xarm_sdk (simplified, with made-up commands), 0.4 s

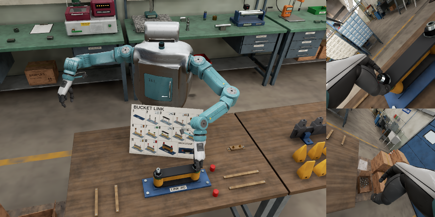R 521 -423 272, 0 0 -100, 99 -14 0, 26, tips 15 19 124, 15 75 125, 6 44 74. L 615 371 132, 1 0 -100, -92 -40 0, 25, tips 16 -19 124, 15 -75 125, 6 -44 73. Base. Camera 1417 432 1118, -75 -23 -62, -31 95 2
right.set_servo_cartesian([521.0, -423.4, 272.4, -180.0, 0.0, 81.7])
right.set_gripper_position(227)
right.move_thumb(14.6, 18.6, 124.1)
right.move_index(14.9, 75.0, 125.4)
right.move_middle(6.5, 43.6, 74.2)
left.set_servo_cartesian([615.3, 371.3, 131.9, -179.8, -0.4, -66.3])
left.set_gripper_position(220)
left.move_thumb(15.6, -19.3, 124.2)
left.move_index(15.2, -74.6, 125.3)
left.move_middle(6.2, -43.7, 73.0)
base.move(0.0, 0.0, 0.0)

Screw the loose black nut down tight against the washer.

right.set_servo_cartesian([521.1, -423.4, 272.2, -180.0, 0.0, 81.7])
right.set_gripper_position(231)
right.move_thumb(14.6, 19.0, 124.2)
right.move_index(14.8, 74.9, 125.4)
right.move_middle(6.5, 43.7, 74.4)
left.set_servo_cartesian([615.3, 372.1, 132.0, -179.9, -0.1, -28.6])
left.set_gripper_position(178)
left.move_thumb(15.6, -22.8, 123.7)
left.move_index(15.7, -70.6, 124.8)
left.move_middle(6.2, -43.9, 74.6)
base.move(0.0, 0.1, 0.0)
